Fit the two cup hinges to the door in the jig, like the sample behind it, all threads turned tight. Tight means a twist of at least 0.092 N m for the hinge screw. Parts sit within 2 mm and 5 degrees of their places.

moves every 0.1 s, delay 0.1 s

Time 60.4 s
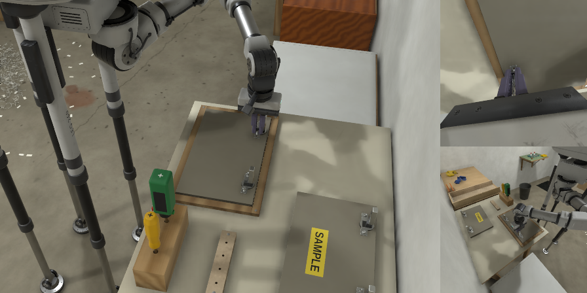C544 R524739513500600500402500522008e494665597

R500503501
R500503501
R501503500
R500503500
R500502500
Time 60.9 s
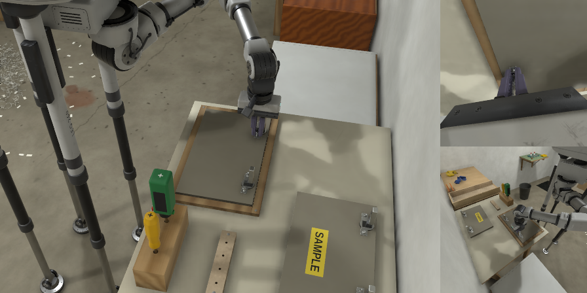C544 R524741513500600500402500522008e494666597

hold
hold
hold
R500501500
R500502500500500500511
hold
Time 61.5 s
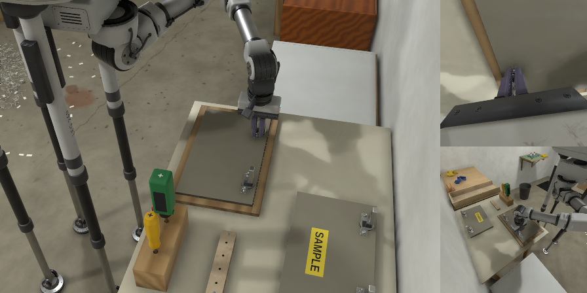C544 R524742513500600500402500522008e494666597

hold
hold
hold
hold
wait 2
R500495500
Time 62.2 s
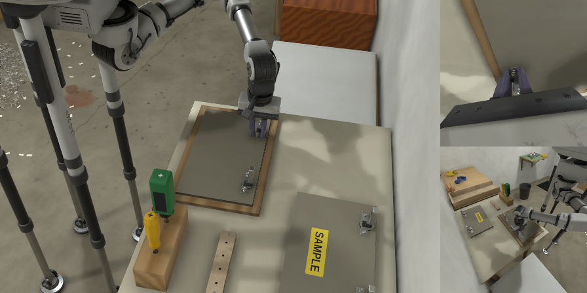C544 R524742513500600500402500522019e494666597

R499489499
R494484491
R487481481500500500540
R481477471500500500540
R477473465500500500540
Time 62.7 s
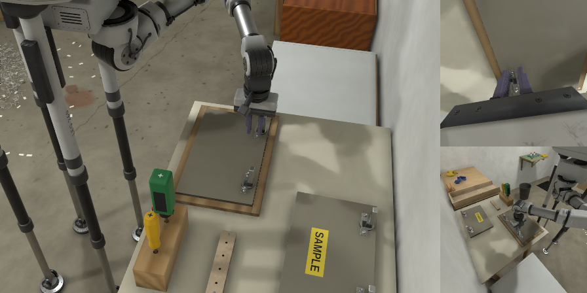C544 R520735508500600500402500522019e495663595

R474472461500500500540
R473473460500500500532
R474473460
R474473460e518494464
R473473460500500501500e520503461
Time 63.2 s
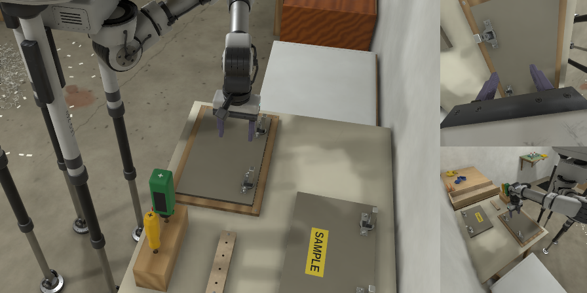C544 R506720487501600500402501522066e503653579

R473474460e516496459
R474473460e514496456
R474473460e514500454
R474473461e508494453
R474471461e502486453
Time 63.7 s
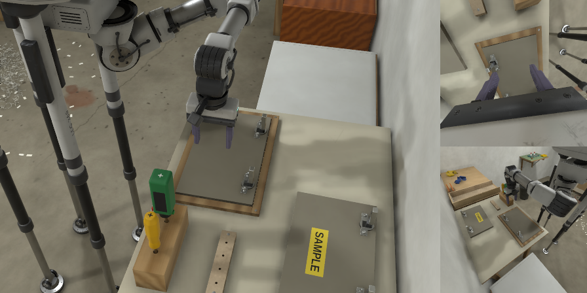C544 R491705466500600500402500522066e512653556

R473470462e503495451
R474470462e500496451
R474472461e494489453
R474474461
R473481461
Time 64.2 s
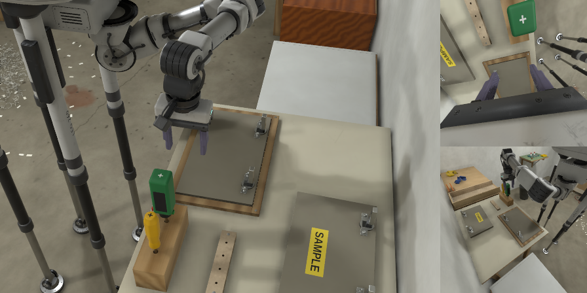C544 R477690445500600500402500522066e511647530

R475489462e489497455
R481497469e494510461
R487503479e497511473
R493506489
R497505495
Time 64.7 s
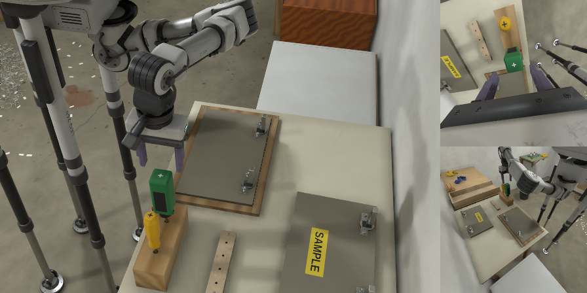C544 R466686429500600500402500522066e506647509

R499504498
hold
hold
hold
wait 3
R500510501
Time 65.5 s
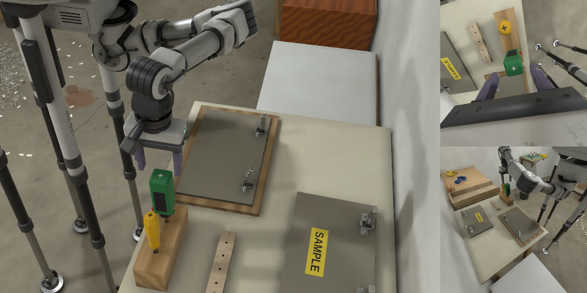C544 R466688429500600500402500522066e506647508

R500522501
R500529500
R500531500
R500532500
R500532500
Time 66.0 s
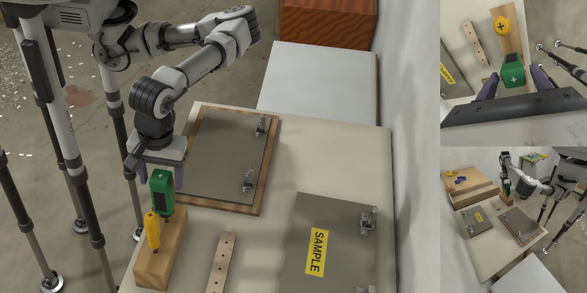C544 R466700429500600500402500522066e508652508

R500527500
R500521500
R500511500
hold
R500500500
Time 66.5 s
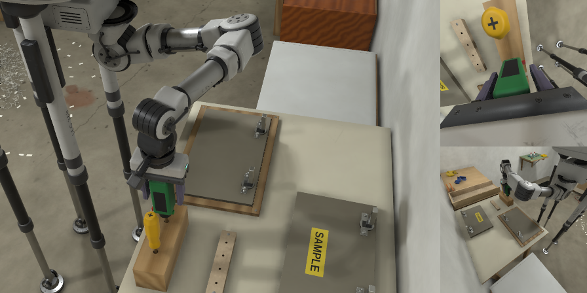C544 R466711429500600500402500522066e510657508

R500500500500499500460
R500500500500499500460
R500500500500500500460
hold
hold
R500500500500500500460
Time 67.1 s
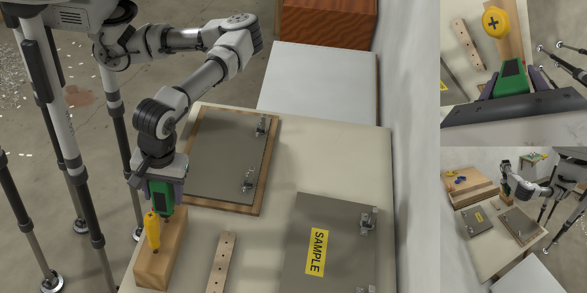C544 R466711429500600500402500521051e510657508

R499500500500500500490
R499500500500500500490
R499500500500500500490
hold
hold
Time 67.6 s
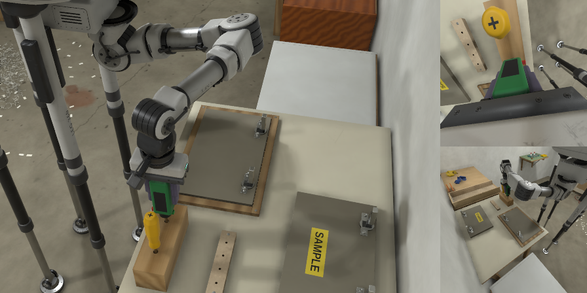C544 R466711429500600500402500521042e510657508

hold
hold
R500485500
R500469500
R500459500
R501460501
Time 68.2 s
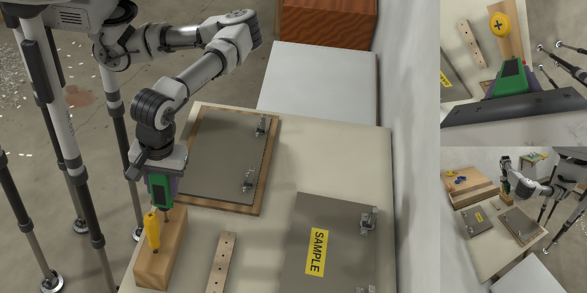C544 R466703429500600500402500521042e509654508

R508469506
R517480513
R528486520
R536488526
R540493529
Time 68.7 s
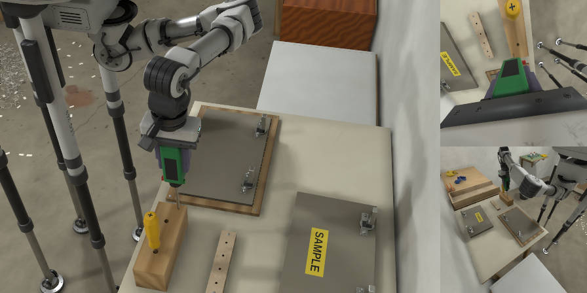C544 R475690435500600500402500521042e509649515

R540498530e510511536
R536503526e508512531
R532508524
R532510523
R534511525
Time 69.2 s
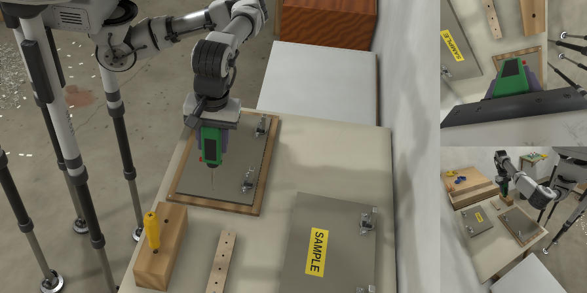C544 R495692449500600500402500521042e514654534

R535512525
R532512524e499505529
R524510518e496495523
R516508511e496494515
R509506506
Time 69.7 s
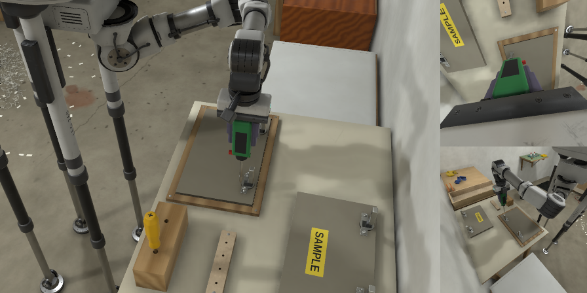C544 R511698461500600500402500521042e515657549

R505505503
hold
hold
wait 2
R500499501
hold
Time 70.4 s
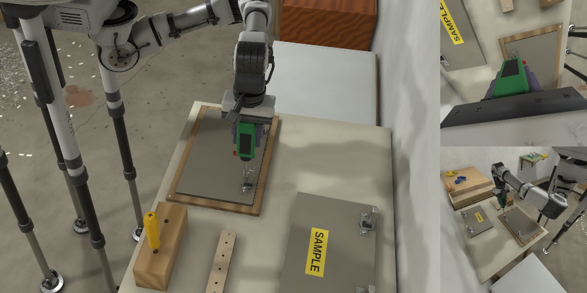C544 R512700462500600500402500521042e514657551

hold
hold
R500504500
R500509501
R500510501
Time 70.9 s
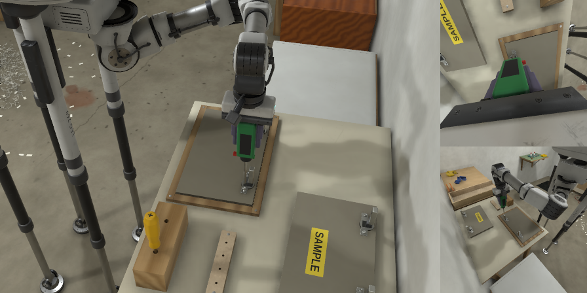C544 R513702462500600500402500521042e514658551

R499508501
R499507500
R500507500
R500506500
R500506500
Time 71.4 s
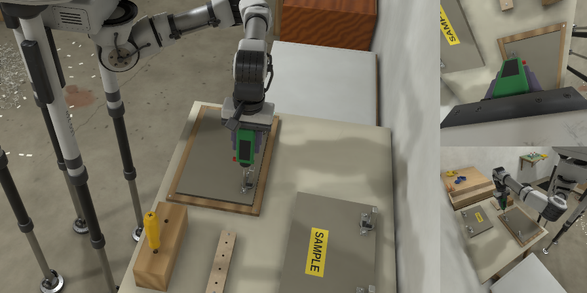C544 R512706462500600500402500521042e515660552

R500508500
R501509500
R501510500
hold
R501511500
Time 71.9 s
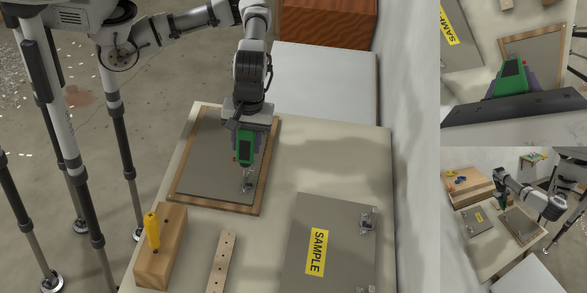C544 R512706462500600500402500521042e515660552

hold
R500511500
R500512500
R501512500
R501512500
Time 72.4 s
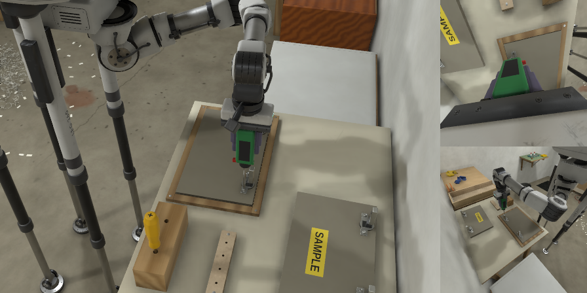C544 R512706462501600500402501521042e515661552

R501512500
hold
R501512500
hold
hold
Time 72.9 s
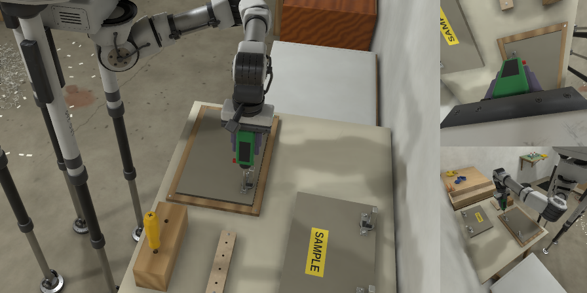C544 R512707462500600500402501521042e515661552

hold
hold
hold
hold
hold
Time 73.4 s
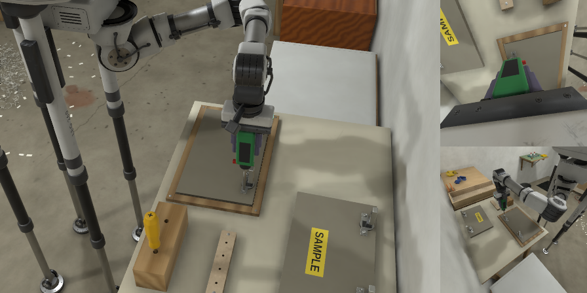C544 R512708462500600500402500521042e515661552

hold
hold
hold
hold
hold
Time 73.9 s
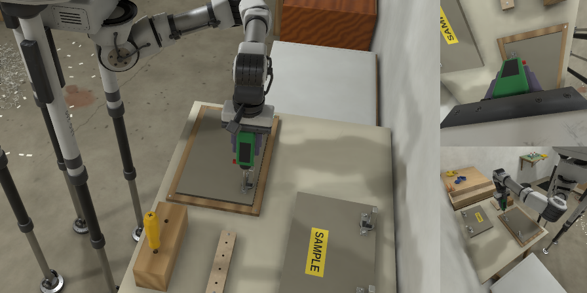C544 R512708462500600500402500519042e515661552

hold
hold
R500509500500499500500
R500507500500496500500
R500500500
R500490501
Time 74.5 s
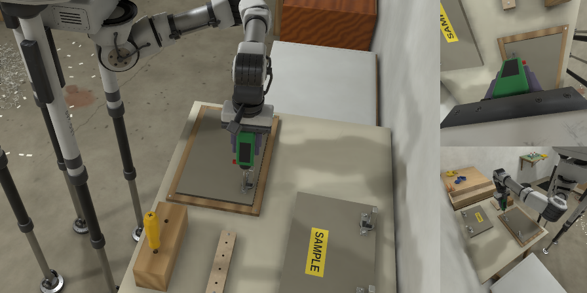C544 R512708462501600500401501516042e515661552

R495480505
R490474512500501500500
R495477524500503500500
R504484531500504500500
R511495525501503501500
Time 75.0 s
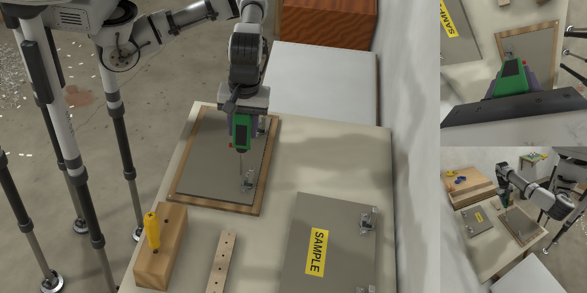C544 R511698469500600500402501518042e513657557

R514503513
R511507504500501500500
R505507501
hold
hold
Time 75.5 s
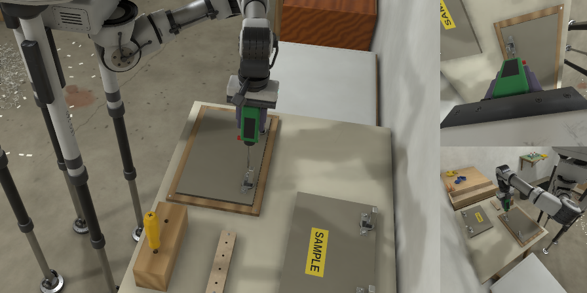C544 R515700475500600500402500521042e512659564

hold
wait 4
R500505500
R500510501
R500510501
R500508500
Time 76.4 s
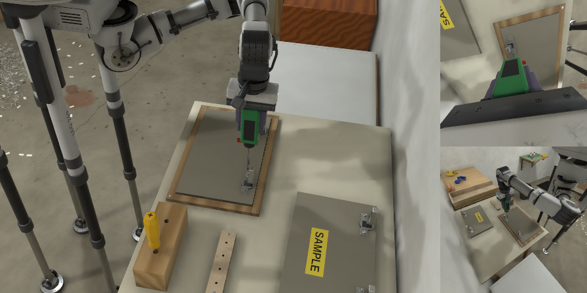C544 R515702475500600500402500521042e512660564

R500507500
R500507500
R500506500
R500508500
R500509500
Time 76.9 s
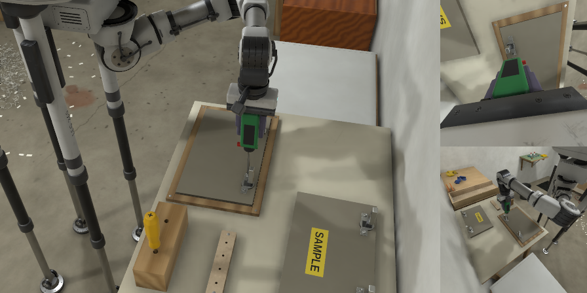C544 R515705475500600500402500521042e512662564

R500510500
R501511500
R501511499
R501512499
hold
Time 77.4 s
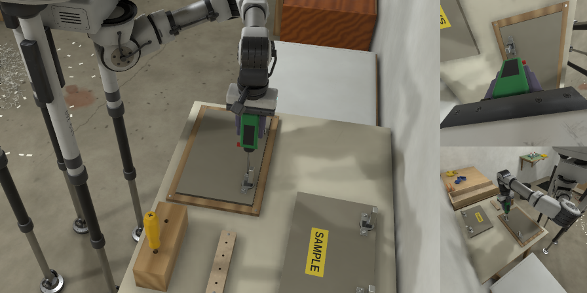C544 R515706475500600500402500521042e512662564

R500512500
R500513500
hold
R501513500
R501513500
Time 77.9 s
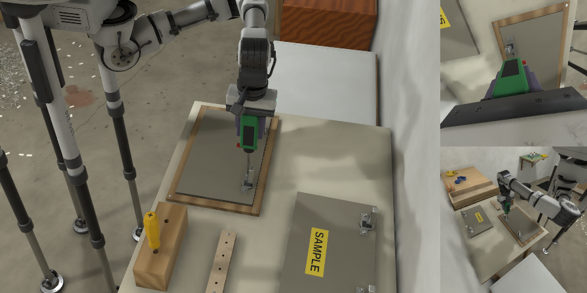C544 R515706475501600500402501521042e512662564

hold
R501513499
hold
hold
hold
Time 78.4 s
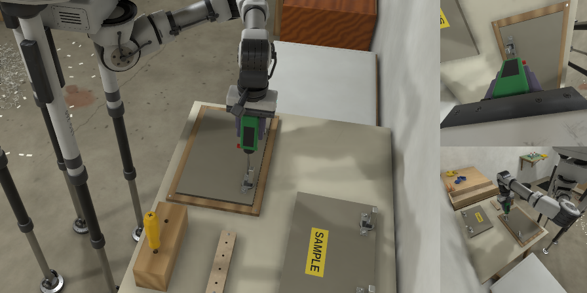C544 R515707475500600500402500521042e513662564

hold
hold
hold
R500510500
hold
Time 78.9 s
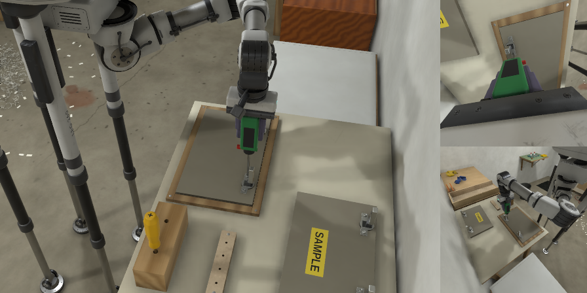C544 R515708475500600500402500520042e513663564

hold
hold
hold
hold
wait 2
R500509500500499501500
